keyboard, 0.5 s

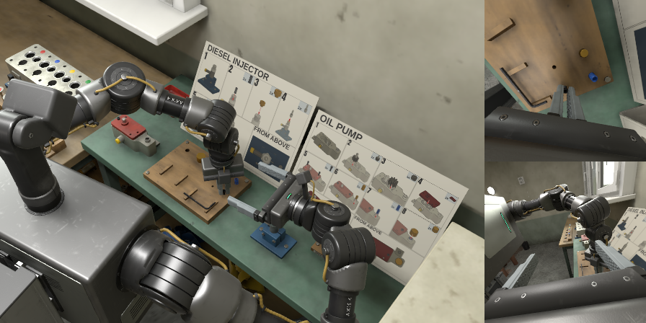R 6 896 747, -82 7 57, 57 -2 82, 110. L -63 1149 938, 0 100 0, 99 0 17, 9. Camera 1191, -1 74 67, 100 1 0

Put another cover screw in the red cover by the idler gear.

L> a19 r75 w15 q35 x9
